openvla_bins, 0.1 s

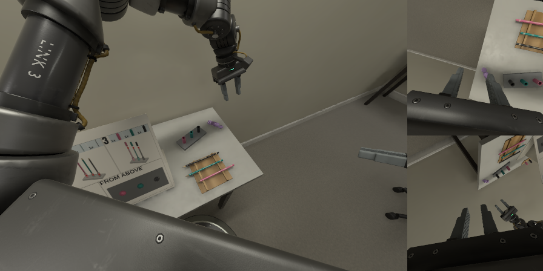R 450 49 377, -61 -17 78, -79 17 -58, 24. L 114 -166 545, 28 65 70, -88 47 -9, 46. Base. Head 14 52. Camera 550, 0 -62 -78

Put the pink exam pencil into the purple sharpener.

107 128 132 148 122 115 55 122 134 149 123 106 114 107 128 128 128 128 128
